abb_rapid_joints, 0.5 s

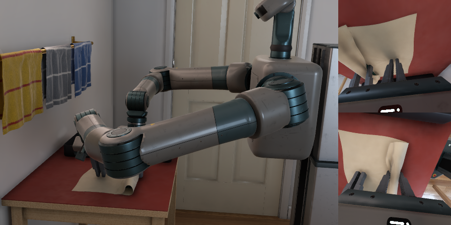R joints 84 26 -95 113 82 -77 -2, 514 -26 16, 0 14 -99, -100 0 0, 33. L joints 75 29 -84 93 92 -60 -31, 632 -7 18, 0 -53 -85, 100 0 0, 8. Torso joints 616. Base. Camera 272 1220 539, 10 -97 -23, -99 -11 3
T_ROB_R: MoveAbsJ [84.2,25.6,-95.2,113.3,82.4,-77.0,-1.6], vmax, fine, tool0;
T_ROB_R: g_MoveTo 32.5;
T_ROB_L: MoveAbsJ [75.0,28.8,-84.5,92.8,92.3,-60.4,-30.7], vmax, fine, tool0;
T_ROB_L: g_MoveTo 8.4;
Set_torso [616.0];
Set_base [0.0,0.0,0.0];

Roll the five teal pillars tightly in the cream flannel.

T_ROB_R: MoveAbsJ [84.2,25.5,-95.2,112.9,82.2,-77.0,-1.9], vmax, fine, tool0;
T_ROB_R: g_MoveTo 27.5;
T_ROB_L: MoveAbsJ [75.0,28.7,-84.6,92.7,92.3,-60.5,-30.7], vmax, fine, tool0;
T_ROB_L: g_MoveTo 9.3;
Set_base [-0.1,0.0,0.0];
